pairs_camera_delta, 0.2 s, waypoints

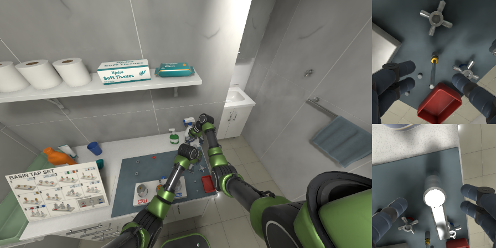R 66 144 930, 4 72 70, 100 -9 3, 66, tips 0 -43 145, 12 41 147, -12 41 146. L 52 280 822, -3 75 66, 76 -42 50, 45, tips 0 31 145, 12 -31 147, -12 -31 147. Base. Camera 1792, 0 -72 -69

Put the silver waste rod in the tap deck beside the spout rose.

R: grip=+1 thumb thumb_x=+0 thumb_y=+0 thumb_z=+0 index index_x=+0 index_y=+0 index_z=+0 middle middle_x=+0 middle_y=+1 middle_z=+0 | L: position x=+0 y=+14 z=+12 rotation rx=+0.1 ry=+0.0 rz=+0.0 grip=-9 thumb thumb_x=+0 thumb_y=-5 thumb_z=+0 index index_x=+0 index_y=+6 index_z=+0 middle middle_x=+0 middle_y=+5 middle_z=+0 | base forward=+0 left=+0 turn_left=+0.0
